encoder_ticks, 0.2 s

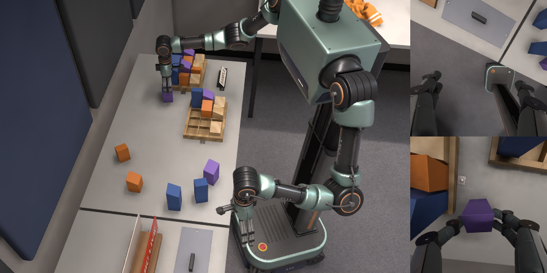R joints 17 32 64 31 -85 -92, 482 -496 91, 0 0 -100, 19 98 0, 45, tips 0 -32 146, 12 30 147, -12 30 147. L joints 2 30 116 33 -114 104, 403 341 222, 0 0 -100, 0 -100 0, 126, tips 0 75 145, 12 -74 147, -12 -74 147. Torso joints 930. Base. Camera 664 884 1365, -16 -62 -77, -97 26 0
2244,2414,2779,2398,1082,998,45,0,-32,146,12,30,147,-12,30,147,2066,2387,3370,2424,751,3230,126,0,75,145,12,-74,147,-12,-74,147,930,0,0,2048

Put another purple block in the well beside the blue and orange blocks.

2239,2421,2799,2405,1068,1006,27,0,-5,136,12,9,140,-12,9,140,2066,2388,3370,2424,751,3231,126,0,75,145,12,-74,147,-12,-74,147,930,0,0,2048
